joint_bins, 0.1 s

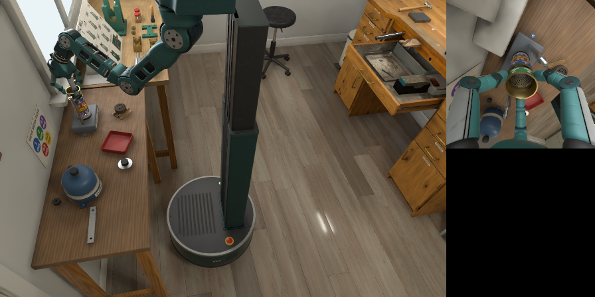R joints 29 36 88 19 -88 155, 559 -222 189, 0 0 -100, -100 -3 0, 52, tips 0 -34 152, 30 18 152, -29 17 152. Torso joints 775. Base. Camera 83 871 1048, -10 -63 -77, -99 13 2

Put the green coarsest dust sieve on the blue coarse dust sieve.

128 127 126 128 131 127 64 128 128 128 128 128 128 128 128 128 128 128 128 128
